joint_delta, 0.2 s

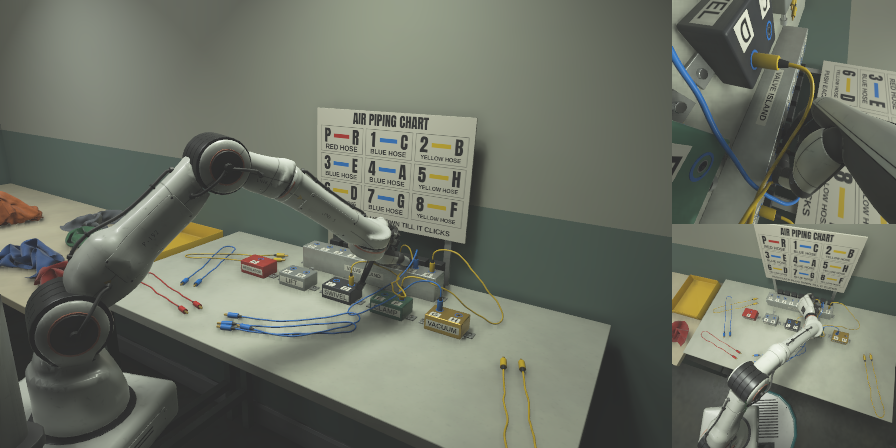R joints 42 42 84 -66 -42 -1, 770 -474 83, 63 -61 -49, 71 70 4, 3, tips 24 49 154, 25 84 156, 9 62 99, -14 57 88, -31 57 80. Torso joints 471. Base. Camera -546 -593 596, 93 22 -30, 23 -97 1

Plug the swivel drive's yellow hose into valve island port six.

R500492510505499495509t501494501i500505501m500500506r500500505l500500502 B500500500
